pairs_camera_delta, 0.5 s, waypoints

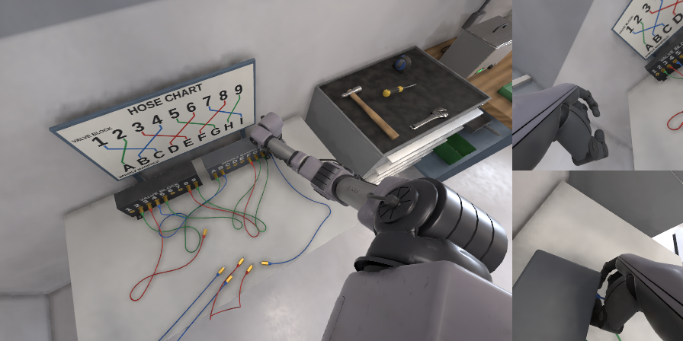R 69 -73 998, -40 55 74, 90 5 44, 7, tips 15 31 109, 22 62 110, 5 44 71, -11 40 64, -27 37 58. L -373 457 437, -49 30 82, 63 77 10, 12, tips 16 -28 108, 23 -66 109, 5 -43 74, -11 -40 66, -27 -38 59. Base. Head -58 62. Camera 896, 0 -47 -88

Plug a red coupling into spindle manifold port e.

R: position x=+12 y=+4 z=-62 rotation rx=+3.8 ry=-2.8 rz=-7.2 grip=+5 thumb thumb_x=+1 thumb_y=-4 thumb_z=+0 index index_x=+1 index_y=+4 index_z=+0 middle middle_x=+0 middle_y=-1 middle_z=+3 ring ring_x=+0 ring_y=+0 ring_z=+2 little little_x=+0 little_y=+0 little_z=+0 | L: position x=+0 y=+0 z=+0 grip=-1 thumb thumb_x=+0 thumb_y=+0 thumb_z=+0 index index_x=+1 index_y=+0 index_z=+0 middle middle_x=+0 middle_y=+0 middle_z=+0 ring ring_x=+0 ring_y=+0 ring_z=+0 little little_x=+0 little_y=+0 little_z=+0 | base forward=+0 left=+0 turn_left=+0.0 | head pan=+0.1 tilt=+0.0
